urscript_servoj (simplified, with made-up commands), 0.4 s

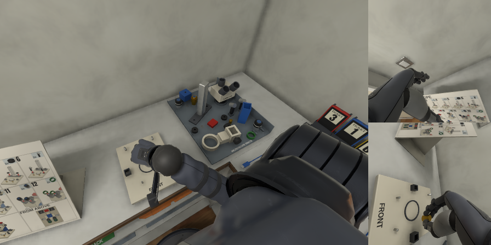R joints -4 13 -28 137 -10 -87 -15, 402 -138 102, 26 -37 -89, 81 58 0, 7, tips 15 36 124, 24 56 125, 6 59 125, -10 43 56, -22 42 51. L joints 103 47 -70 104 75 -96 54, 550 200 443, 0 0 -100, -100 0 0, 96, tips 15 12 123, 21 -106 124, 4 -106 125, -13 -107 122, -28 -104 102. Torso joints 738. Base. Head -40 50. Camera 109 -50 644, 49 -41 -77, -64 -76 0
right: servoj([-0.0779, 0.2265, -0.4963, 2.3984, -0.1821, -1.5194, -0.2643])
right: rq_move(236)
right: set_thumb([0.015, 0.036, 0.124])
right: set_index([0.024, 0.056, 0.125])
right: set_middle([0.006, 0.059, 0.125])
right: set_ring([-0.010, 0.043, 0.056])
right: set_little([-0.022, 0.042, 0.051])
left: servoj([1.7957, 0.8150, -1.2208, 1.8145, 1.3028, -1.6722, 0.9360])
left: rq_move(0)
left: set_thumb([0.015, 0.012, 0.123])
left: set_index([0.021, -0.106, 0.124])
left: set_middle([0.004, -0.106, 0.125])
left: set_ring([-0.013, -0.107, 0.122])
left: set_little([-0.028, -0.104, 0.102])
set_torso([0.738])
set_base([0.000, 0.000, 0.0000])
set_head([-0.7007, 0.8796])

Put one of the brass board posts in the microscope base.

right: servoj([-0.0441, 0.2153, -0.7697, 2.3205, -0.3578, -1.5251, -0.0726])
right: rq_move(255)
right: set_thumb([0.015, 0.049, 0.119])
right: set_index([0.023, 0.052, 0.123])
right: set_middle([0.006, 0.051, 0.122])
right: set_ring([-0.010, 0.042, 0.056])
right: set_little([-0.021, 0.041, 0.051])
left: servoj([1.7951, 0.8148, -1.2212, 1.8161, 1.3020, -1.6718, 0.9377])
set_base([0.000, 0.000, 0.0003])
set_head([-0.6996, 0.8768])
